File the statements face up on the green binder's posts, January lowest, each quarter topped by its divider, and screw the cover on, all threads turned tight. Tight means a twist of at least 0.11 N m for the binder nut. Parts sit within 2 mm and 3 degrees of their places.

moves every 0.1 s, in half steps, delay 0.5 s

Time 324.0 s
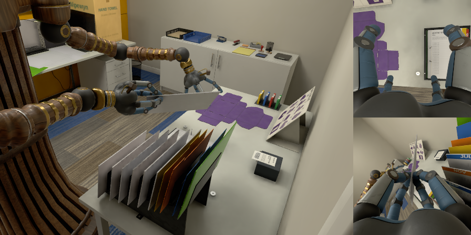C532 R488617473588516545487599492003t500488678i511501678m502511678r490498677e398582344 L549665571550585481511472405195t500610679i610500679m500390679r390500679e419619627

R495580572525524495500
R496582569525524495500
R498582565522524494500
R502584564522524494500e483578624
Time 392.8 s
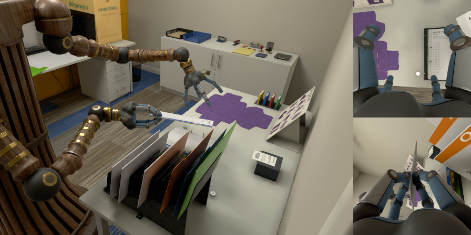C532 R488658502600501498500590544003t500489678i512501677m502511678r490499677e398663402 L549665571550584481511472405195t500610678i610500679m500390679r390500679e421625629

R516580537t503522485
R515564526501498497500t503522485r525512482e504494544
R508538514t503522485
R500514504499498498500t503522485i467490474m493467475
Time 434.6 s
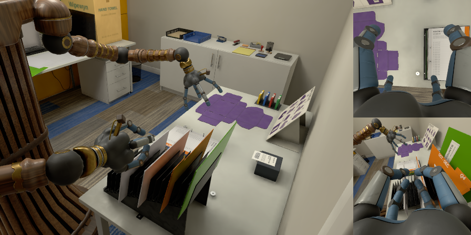C532 R480625408552532580536576446028t500476679i524500679m500524679r476500679e344594318 L549664570550584481511472405195t500610679i610500679m500390679r390500679e421625629

R490540487e504514502
hold
hold
hold
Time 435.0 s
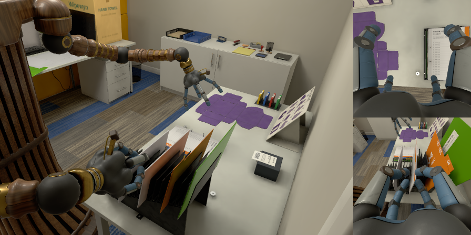C532 R476635391541544580550563440028t500476679i524500679m500524679r476500679e344596318 L549665570550584481511472405195t500610679i610500679m500390679r390500679e421625629

R498500501
hold
hold
R498500501
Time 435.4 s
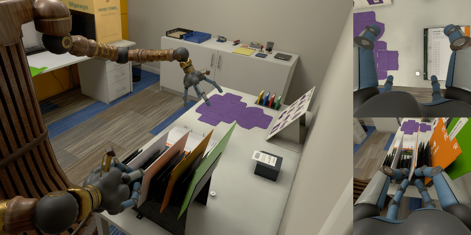C532 R474642389540546579551561439028t500476679i524500679m500524679r476500679e343598318 L549664570550584481511472405195t500610679i610500679m500390679r390500679e421625629

hold
hold
R504502507504504507500
R511506515509510516500
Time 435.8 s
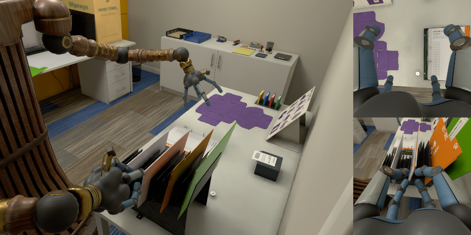C532 R475643389540546579550561439028t500476679i524500679m500524679r476500679e343598318 L549664570550584481511472405195t500610679i610500679m500390679r390500679e421625629

R516510521510512522500
R519512526510514522500
R522510536508510514500
R523510540504504507500t500503500i498500500m500497500r504500500
R523510544t500505500i496500500m500495500r506500500
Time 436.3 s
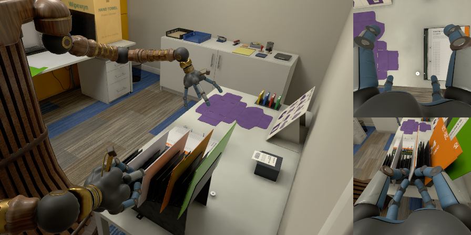C532 R476643390540546579547564439028t500476679i524500679m500524679r476500679e345597319 L548664570550584481511472405195t500610679i610500679m500390679r390500679e421625629

R523510544t500505500i496500500r506500499e544498512
R522510543t500505500i495500500m500495500r507500499
R519508538t500505500i495500500m500495500r506500500
R510504522t500505500i495500500m500495500r505500500
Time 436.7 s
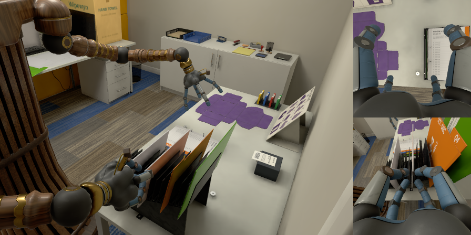C532 R481646397540546579533574441028t500477679i524500679m500524679r476500679e352596320 L549664570550584481511472405195t500610679i610500679m500390679r390500679e421625629

R501500506t500506500i495500500m500494500r506500500
Rt500502500i497500500m500499500r506501500
Rt500505496i492500495m500492495r508501495
Rt500514490i479500486m499478485r520501485
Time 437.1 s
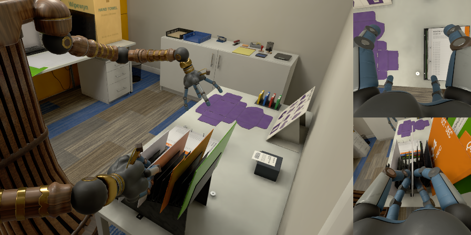C532 R486649407540546579532574441016t500483679i519500679m500518679r483500679e360596322 L549664570550584481511472405195t500610679i610500679m500390679r390500679e421625629

Rt500522485i469499477m499468477r531501476
Rt500523484i469498476m498468476r533501474
R497496499t500522485i470497478m497469477r532501475
R499486498
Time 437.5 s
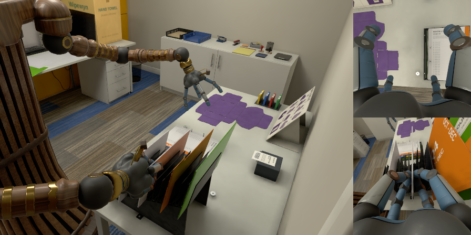C532 R487649408540546579532574441010t500487680i516500680m501516680r488499681e361596323 L549664570550584481511472405195t500610679i610500679m500390679r390500679e421625629

R502470495r532501476
R505442493
R509418492
R511400491i470496478m496470478
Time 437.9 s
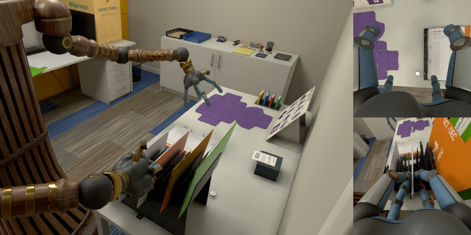C532 R487649408540546579532574441003t500489677i512502677m502512677r490500677e361596323 L549664570550584481511472405195t500610679i610500679m500390679r390500679e421625629

R512392489e513442502
R514388488e515438506
R515388489m495470478r531502476e516448507
R515388489e514454508
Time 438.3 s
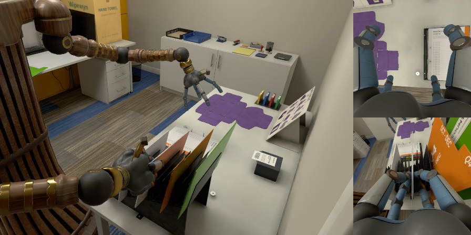C532 R489640408540546579532574441003t500489677i512502677m502511677r490499677e361590322 L549664570550584481511472405195t500610679i610500679m500390679r390500679e421625629

R515392498504504500500i470495478e515452510
R519414529512512500500m494471478e512466509
R520440564520522503500e511478507
R513478592524528502500e510490506
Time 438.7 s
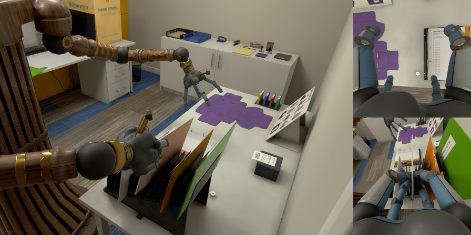C532 R492617405540547579532574440003t500489677i512501677m502511677r490499677e363575323 L549665570550584481511472405195t500610679i610500679m500390679r390500679e421625629

R501510603526528501500i471494479m493471479e509500504
R493532605527528503500
R488542601527530503500
R486552600527530503500
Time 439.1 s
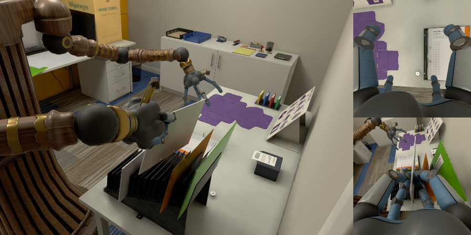C532 R497597409544544579527577442003t500489677i512501677m502511676r490499677e365565325 L549664570550584481511472405195t500610679i610500679m500390679r390500679e421625629

R484556597527530503500
R484560597525528504500
R483562595524528502500t501522485i471493479m492472480r532503476
R482566590526530501500
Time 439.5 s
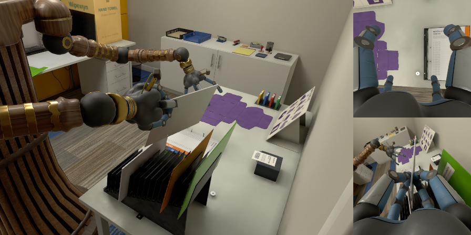C532 R499599431559532575513587453003t500489677i512501677m502511676r490499677e368563327 L549664571550584481511472405195t500610679i610500679m500390679r390500679e421625629

R483568588527530503500e587610547
R483570588527528503500e584634556 Le505504497
R484570585526528501500
R483568583526530501500t501523484i471492479m491472480r532504475e572650583
